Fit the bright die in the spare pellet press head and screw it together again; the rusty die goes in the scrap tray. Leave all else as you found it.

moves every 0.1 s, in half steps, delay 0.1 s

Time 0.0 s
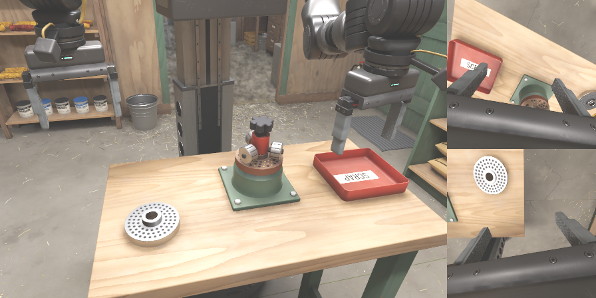C531 R438560373500600500409500459110e393452391 L563565363500600499409500458110e563535437

hold
B498500494
B493500479
B487500461
R493498506 L492496503 B484501449
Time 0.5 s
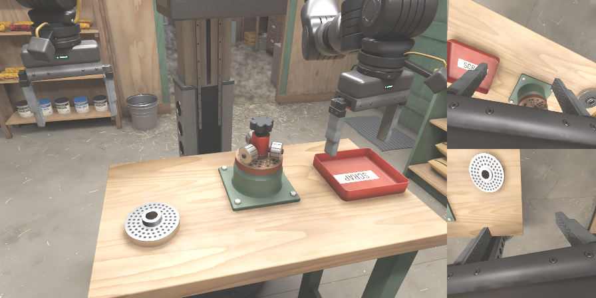C531 R434560376500600501407500462110e391452394 L558566362500600500408499462110e562535437

B484501450
B488500463
B494500485
R513500491 L516506496
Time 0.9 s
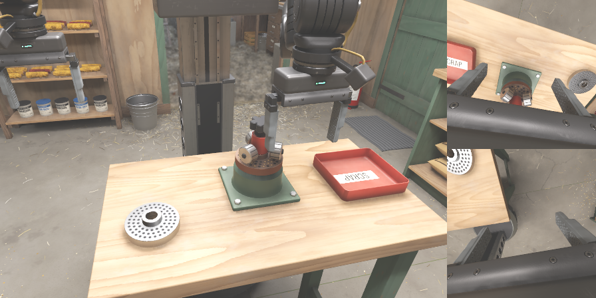C531 R413559393501600500403501474110e374452415 L535565362501600499404500474110e549535435

R513500491
hold
L493496502
hold
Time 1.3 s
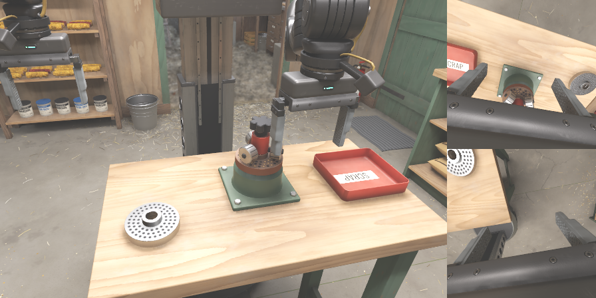C531 R416560391500600500404500474110e374452415 L538566361500600500404500473110e549535435

hold
hold
hold
hold
